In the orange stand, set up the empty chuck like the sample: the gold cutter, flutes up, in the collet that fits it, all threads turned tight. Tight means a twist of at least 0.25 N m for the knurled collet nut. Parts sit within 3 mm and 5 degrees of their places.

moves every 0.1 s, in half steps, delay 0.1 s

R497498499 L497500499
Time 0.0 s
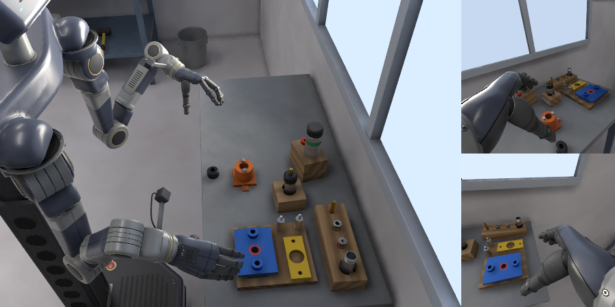C545 R484709374529581550590494457096t515488623i521606624m504606625r487607622l472604602e402730381 L469707504526576440411543517096t515512623i521394624m504394625r487393622l472396602e391730502

hold
Ri501500500r500489501l500498501
Ri502500500m501500500r500458494l502476507 L498498501
R498500501i502500500m502500500r502437467l506446496
Rm502500500r503450448l507440468
Rl505463455
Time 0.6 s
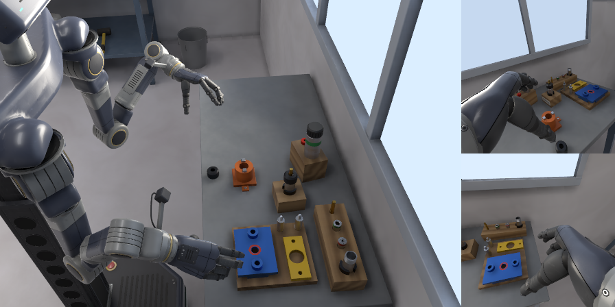C545 R484709374529581550590494457096t515488623i523605624m505606625r488561613l474576609e402730381 L469707504526576440411543517096t515512623i521394624m504394625r487393622l472396602e391730502

Rl501490465
Rl500500486
Rr500501495l500501494
R497494499 L497494499
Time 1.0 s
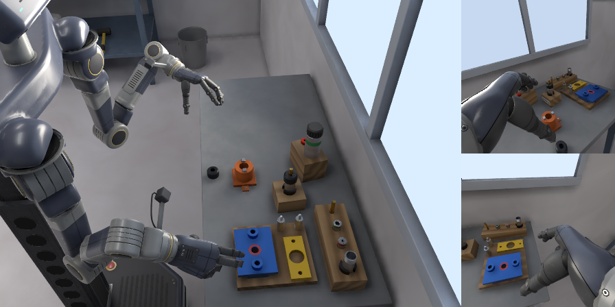C545 R485709374529581550590494457096t515488623i523606624m506606625r490539571l478539563e402730381 L469707505526576440411543517096t515512623i521394624m504394625r487393622l472396602e391730502

R497484499e500484500 L497484499e500484500
R497470499e497468502 L497470499e499468498
R497456499e502458499 L497456499e500458500
R497446499e510456492 L497446499e504458507
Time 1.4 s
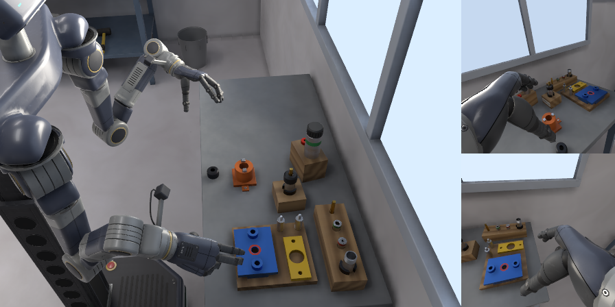C545 R485705374529581550590494457096t515488623i523606624m506606625r490540566l479539560e402726381 L469704504526576440411543517096t515512623i521394624m504394625r487393622l472396602e391726502

R498448501e508456493 L498448501e504458507
R498456501e501458497 L498458501e501458502
R498458501e500460500 L497458499e500460500
R497460499e500460500 L497460499e500460500
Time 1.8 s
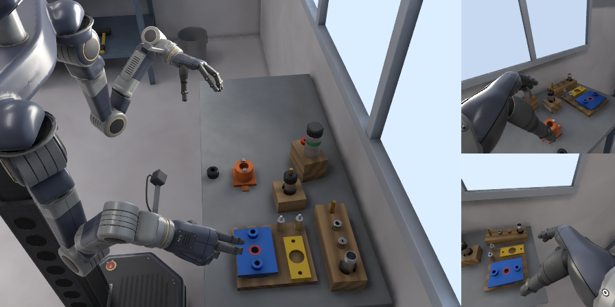C545 R484695374529581550590494457096t515488623i523606624m506606625r490540566l479539560e403717380 L469693504525576440411543517096t515512623i521394624m504394625r487393622l472396602e391717503

R497460499e500460500 L497460499e500460500
R497460499e500460500 L498460501e500460500
R497460499e500460500 L498460501e500460500
R498464501e496460505 L497464499e498460497
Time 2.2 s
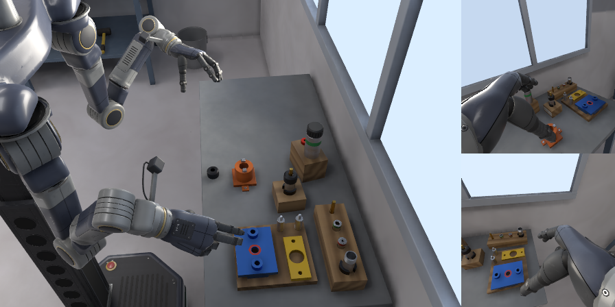C545 R484686374529581550590494457096t515488623i523606624m506606625r490540566l479539560e403708380 L469684504525576440411543517096t515512623i521394624m504394625r487393622l472396602e391708503

R498476501e488464511 L497476499e494464490
R497490499 L497490499
hold
hold
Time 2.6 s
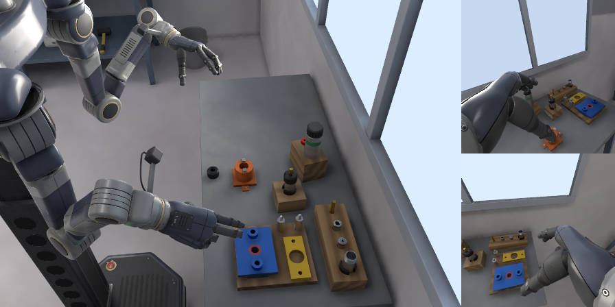C545 R484681374529581550590494457096t515488623i523606624m506606625r490540566l479539560e402701382 L469679504526576440411543517096t515512623i521394624m504394625r487393622l472396602e391701502

hold
hold
B500500501
R497498499 B501500507
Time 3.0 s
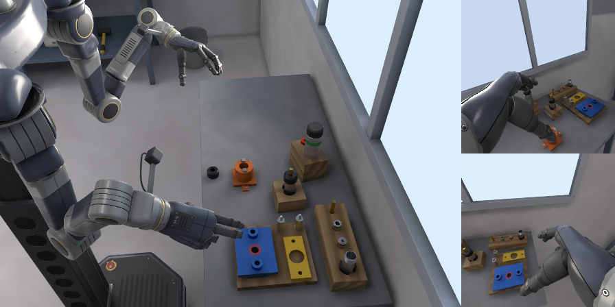C545 R485681374529581550590494457096t515488623i523606624m506606625r490540566l479539560e402701381 L469679504525576440411543517096t515512623i521394624m504394625r487393622l472396602e391701502

B503499519
B506498531
B508497542
B510497552
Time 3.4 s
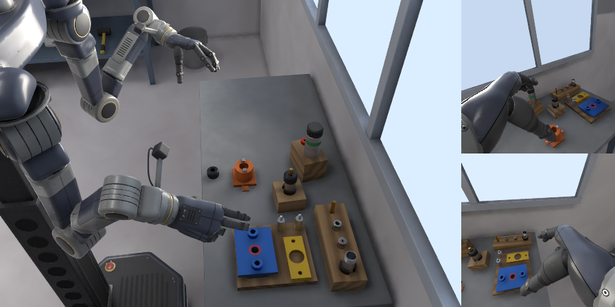C545 R489681380527581552592494462096t515488623i523606624m506606625r490540566l479539560e406701383 L466679509529576442410543512096t515512623i521394624m504394625r487393622l472396602e389701502

B512497561
B513496568
B513496573
B514496575
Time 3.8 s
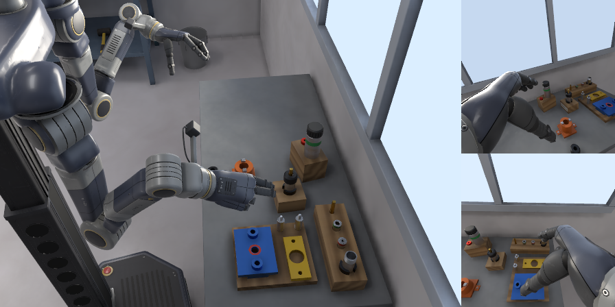C545 R503681401517581556598494479096t515488623i523606624m506606625r490540566l479539560e421701388 L458679524539576448410543496096t515512623i521394624m504394625r487393622l472396602e382701503

B514496575
B514496574
B513497570
B512497564
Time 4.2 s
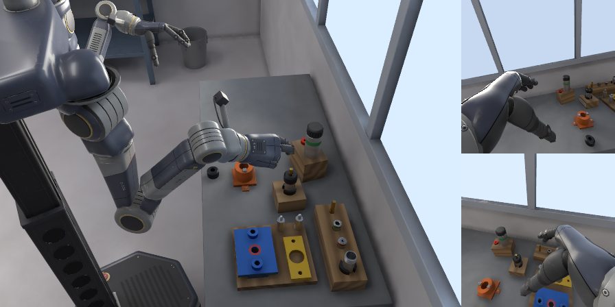C545 R515681430504581558600494502096t515488623i523606624m506606625r490540566l479539560e438701400 L443679540550576458413543475096t515512623i521394624m504394625r487393622l472396602e374701503

B510497556
B509497547
B507498536
B504499524
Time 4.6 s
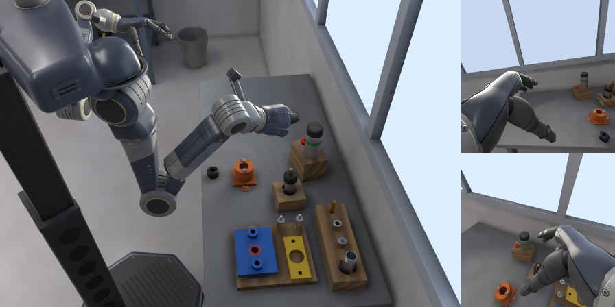C545 R519681455494582558598494520096t515488623i523606624m506606625r490540566l479539560e448701411 L429679550556576467419543460096t515512623i521394624m504394625r487393622l472396602e367701501

B502499511
hold
hold
hold
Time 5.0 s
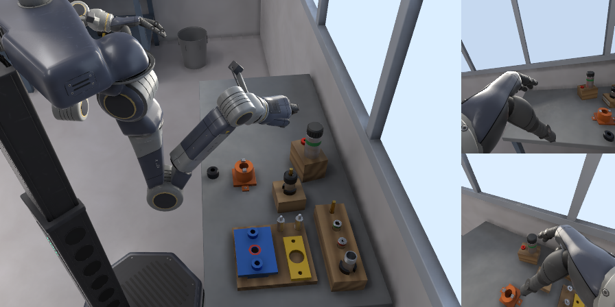C545 R519681461491581557597494524096t515488623i523606624m506606625r490540566l479539560e451701414 L425679552558576470421543457096t515512623i521394624m504394625r487393622l472396602e366701500

hold
hold
R514512476491500491500t500505501i500491501m500494500
R529526454481500483500t500512501i500485501m500488500
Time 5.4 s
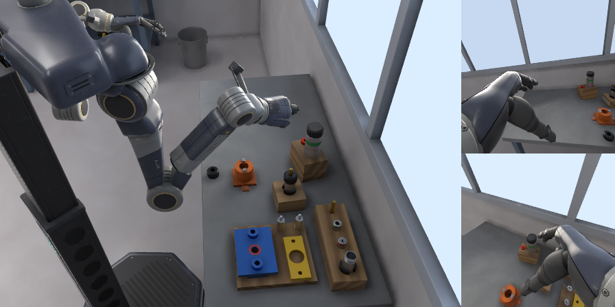C545 R520681460492582557597493524096t515488623i523605624m506606625r490540566l479539560e451701414 L425679552557576470421543457096t515512623i521394624m504394625r487393622l472396602e366701500

R536534446472502474500t500512501i500487500m500488500
R538534445464502468500t500513500i501489500m500488500
R536536446458502466500t500512500i501495500m500488500
R536538446457504469500t500506500i500494500m500490500
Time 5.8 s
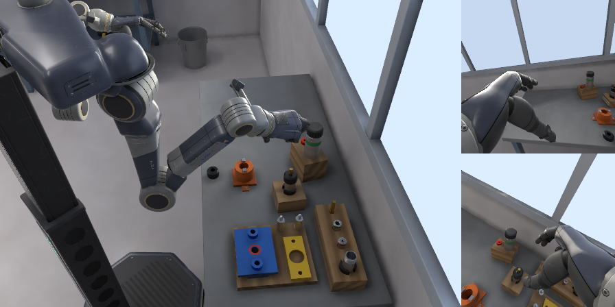C545 R529689447510593536594480526070t515504624i524587625m506590625r490540566l479539560e447702415 L425679552557576470421543457096t515512623i521394624m504394625r487393622l472396602e366701500

R540542441458504471500t500505500i500496500m500495500
R548548434461500471500t500504500
R553554427470498480500t501515499i499493500m500495499r500500497l500500498
R555556421483496489500t500503500i500498500m500498500r500500499l501500500
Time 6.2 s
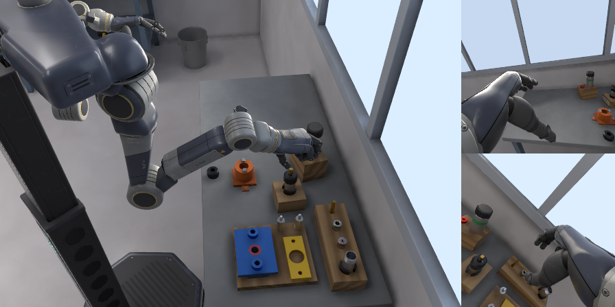C545 R540699433530595507589469534057t515511624i524583625m506583625r490540566l479539560e439702416 L425679552557576470421543457096t515512623i521394624m504394625r487393622l472396602e366701500

R556556420490496494500t500498500i500501500m501500500r500500501
R555558421492496498500m500502500l500500501
R555558421498494501500m500501500r500500501
R555560421506492503500
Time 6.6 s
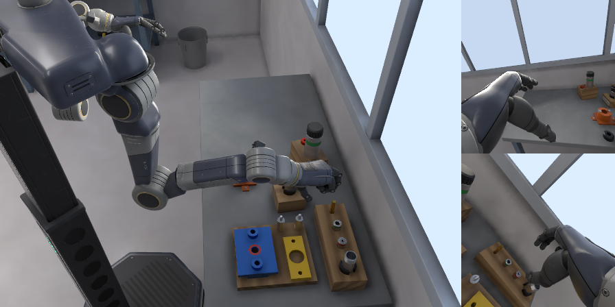C545 R552712416532595501587470539055t515512624i524582625m506582625r490540566l479539560e443702416 L425679552557576470421543457096t515512623i521394624m504394625r487393622l472396602e366701500

R555562421515490506500t500499500
R553562422517490506500
R549562427515492503500e564482455
R542562435511492499500
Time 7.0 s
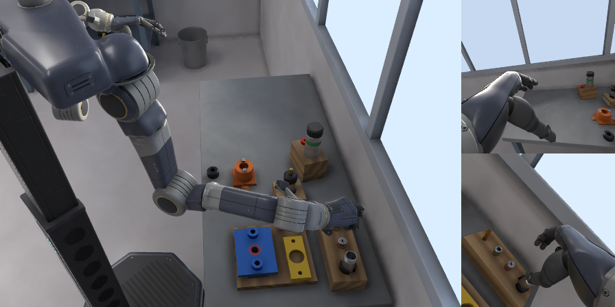C545 R565726399528595513585469542056t515512624i524582625m506582625r490540566l478539560e458700409 L425679552557576470421543457096t515512623i521394624m504394625r487393622l472396602e366701500

R528556452504496495500
R517544472497498495500
R505526488
hold
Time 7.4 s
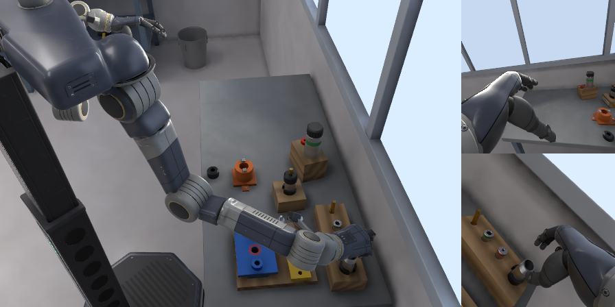C545 R571737390530594517583466544056t515511624i524582625m506582625r490540566l478539560e467696402 L425679552557576470421543457096t515512623i521394624m504394625r487393622l472396602e366701501

R497498499
hold
R497502499t500504500i500496500m500496500
R500514500t500505500i500495500m500495500
